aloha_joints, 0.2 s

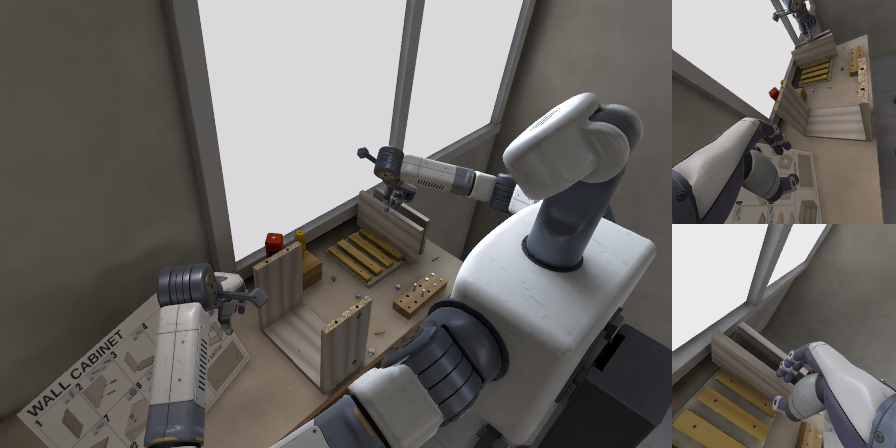R joints 52 42 -54 87 31 -108 116, 598 -359 194, 8 9 -99, 6 -99 -9, 24, tips 15 27 124, 23 66 125, 6 67 125, -10 40 66, -22 39 60. L joints 31 70 -22 120 88 -71 -13, 461 282 319, 0 0 -100, -64 77 0, 36, tips 15 -21 124, 24 -73 126, 7 -73 125, -10 -40 66, -22 -39 59. Torso joints 919. Base. Camera -71 545 1031, 54 -55 -64, -69 -73 4
[0.535, 1.218, -0.378, 2.087, 1.540, -1.247, -0.232, 0.38, 0.015, -0.021, 0.124, 0.024, -0.073, 0.126, 0.007, -0.073, 0.125, -0.010, -0.040, 0.066, -0.022, -0.039, 0.059, 0.914, 0.726, -0.934, 1.511, 0.540, -1.885, 2.018, 0.25, 0.015, 0.027, 0.124, 0.023, 0.066, 0.125, 0.006, 0.067, 0.125, -0.010, 0.040, 0.066, -0.022, 0.039, 0.060, 0.919, 0.000, 0.000, 0.000]

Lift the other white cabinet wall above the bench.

[0.533, 1.219, -0.377, 2.088, 1.541, -1.246, -0.232, 0.38, 0.015, -0.021, 0.124, 0.024, -0.073, 0.126, 0.007, -0.073, 0.125, -0.010, -0.040, 0.066, -0.021, -0.039, 0.059, 0.999, 0.653, -0.977, 1.317, 0.497, -1.940, 1.961, 0.26, 0.015, 0.027, 0.125, 0.023, 0.066, 0.125, 0.006, 0.067, 0.126, -0.010, 0.040, 0.067, -0.021, 0.039, 0.060, 0.919, 0.000, 0.000, 0.000]
